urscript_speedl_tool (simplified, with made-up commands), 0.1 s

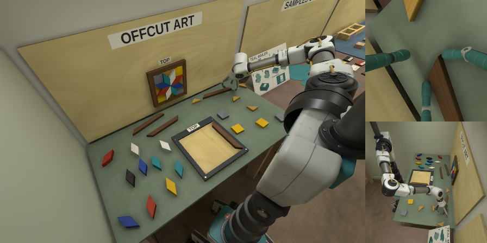R 314 763 1060, 1 91 42, -48 37 -79, 54, tips 0 -33 199, 29 17 199, -29 17 200. Base. Camera 788, -4 73 68, 100 5 0

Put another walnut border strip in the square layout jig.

speedl(in_tool([-0.001, -0.003, -0.061, 0.00, 0.00, 0.00]), a=5)
rq_move(176)
set_thumb([0.000, 0.000, 0.000])
set_index([0.000, 0.000, 0.000])
set_middle([0.000, 0.000, 0.000])
set_base([0.000, 0.000, 0.00])
